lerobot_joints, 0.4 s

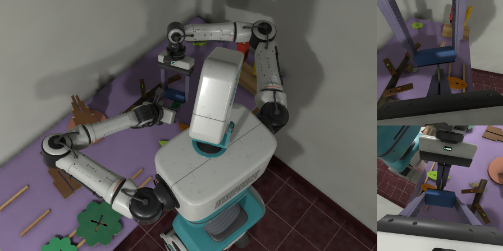R joints 102 39 -96 95 -59 89 121, 407 -124 204, -29 22 -93, 88 44 -17, 89. L joints 96 25 -107 120 -115 36 -131, 380 -102 145, 18 -66 -73, -88 -44 18, 3. Torso joints 384. Base. Camera -269 353 1422, 38 -31 -87, -60 -80 2
{"right_j1.pos": 101.8, "right_j2.pos": 38.7, "right_j3.pos": -96.1, "right_j4.pos": 95.3, "right_j5.pos": -59.1, "right_j6.pos": 89.4, "right_j7.pos": 121.2, "right_grip.pos": 69, "left_j1.pos": 96.4, "left_j2.pos": 25.5, "left_j3.pos": -107.0, "left_j4.pos": 120.5, "left_j5.pos": -115.2, "left_j6.pos": 35.9, "left_j7.pos": -131.1, "left_grip.pos": 2, "t1.pos": 383.8, "forward.pos": 0.0, "left.pos": 0.0, "turn_left.pos": 0.0}

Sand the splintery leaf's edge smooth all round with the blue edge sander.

{"right_j1.pos": 99.4, "right_j2.pos": 41.5, "right_j3.pos": -96.7, "right_j4.pos": 94.0, "right_j5.pos": -60.0, "right_j6.pos": 89.1, "right_j7.pos": 116.8, "right_grip.pos": 62, "left_j1.pos": 95.7, "left_j2.pos": 25.6, "left_j3.pos": -106.7, "left_j4.pos": 120.8, "left_j5.pos": -117.3, "left_j6.pos": 36.0, "left_j7.pos": -129.7, "left_grip.pos": 0, "t1.pos": 383.8, "forward.pos": 0.0, "left.pos": 0.0, "turn_left.pos": 0.0}
